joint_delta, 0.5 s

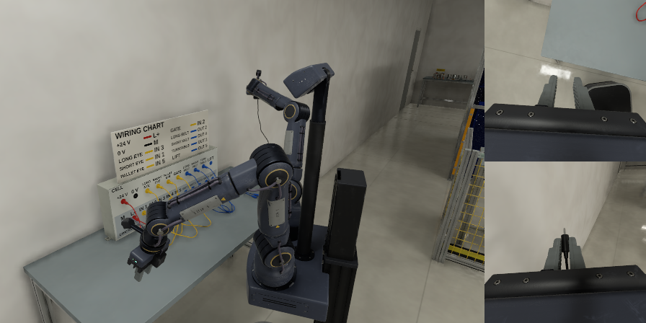R joints -1 2 -36 63 -73 52 58, 331 -723 609, 12 -95 -27, -99 -12 0, 11. L joints 33 1 3 106 -3 47 -43, 407 408 254, 36 -7 -93, -20 -98 0, 26. Torso joints 530. Base. Camera -49 1029 890, 24 -90 -37, -96 -27 2

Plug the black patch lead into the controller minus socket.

R593531489258960416034489 B500500500
